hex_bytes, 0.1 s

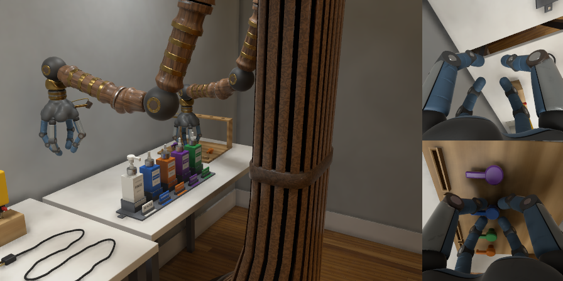R -123 661 2022, 0 100 0, 94 0 34, 38, tips 0 -28 179, 28 0 179, 0 30 179, -29 0 179. L -527 463 1378, 0 100 0, 99 0 -10, 50, tips 0 35 178, 34 0 179, 0 -35 179, -35 0 179. Base. Camera 698, 0 30 95, 100 0 0

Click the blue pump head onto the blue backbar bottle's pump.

800800800800800800DA280081D8007E58008008007E87FC817800800800800800800800800BD8800800800800800800800800800800800800800800800
